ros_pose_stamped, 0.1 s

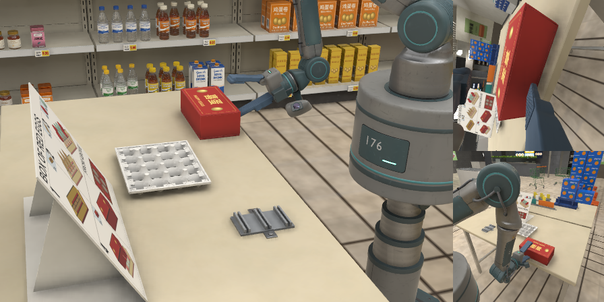R 299 -394 38, 83 -35 -44, -40 18 -90, 90. Base. Camera 1385 767 673, -60 -67 -43, -75 66 2
pose: {position: {x: 0.2988, y: -0.3940, z: 0.0384}, orientation: {x: -0.462, y: 0.710, z: -0.441, w: 0.296}}
gripper: {position: 0.0898}
base: {forward: 0.0000, left: 0.0000, turn_left: 0.000}

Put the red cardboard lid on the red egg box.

pose: {position: {x: 0.2898, y: -0.3982, z: 0.0661}, orientation: {x: -0.482, y: 0.735, z: -0.396, w: 0.265}}
gripper: {position: 0.0900}
